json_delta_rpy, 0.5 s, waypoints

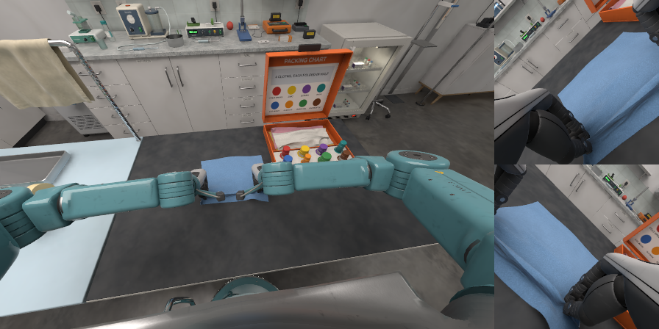R 438 -88 20, -4 0 -100, 100 1 -4, 0, tips 15 38 124, 21 49 125, 6 48 125. L 441 95 22, -4 0 -100, -100 0 4, 0, tips 16 -33 125, 21 -46 124, 6 -44 124. Base. Head -8 52. Camera 155 -10 521, 61 -9 -79, -14 -99 0

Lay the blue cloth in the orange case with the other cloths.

{"right": {"position": {"x": 0.2, "y": -0.7, "z": -2.9}, "rotation": {"roll": -0.1, "pitch": -2.4, "yaw": 0.0}, "thumb": {"thumb_x": 4.1, "thumb_y": 30.2, "thumb_z": -14.4}, "index": {"index_x": -2.1, "index_y": -20.5, "index_z": -10.5}, "middle": {"middle_x": -1.3, "middle_y": -9.3, "middle_z": -4.8}}, "left": {"position": {"x": 0.2, "y": 0.4, "z": -4.1}, "rotation": {"roll": 0.4, "pitch": -2.6, "yaw": 0.0}, "thumb": {"thumb_x": 3.3, "thumb_y": -32.8, "thumb_z": -14.2}, "index": {"index_x": -2.7, "index_y": 18.6, "index_z": -10.3}, "middle": {"middle_x": -1.0, "middle_y": 6.4, "middle_z": -4.1}}, "base": {"forward": 0.0, "left": -0.1, "turn_left": 0.0}}
